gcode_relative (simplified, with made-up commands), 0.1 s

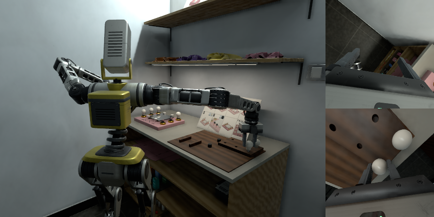R 124 -698 65, 0 0 -100, 10 -100 0, 40. L 392 286 169, 12 32 -94, 94 -34 0, 110. Base. Camera -902 -377 493, 96 14 -22, 15 -99 -1

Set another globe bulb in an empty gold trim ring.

T1 G91 G1 X6.5 Y6.1 Z4.6 A0.0 B0.0 C2.3 S35.7
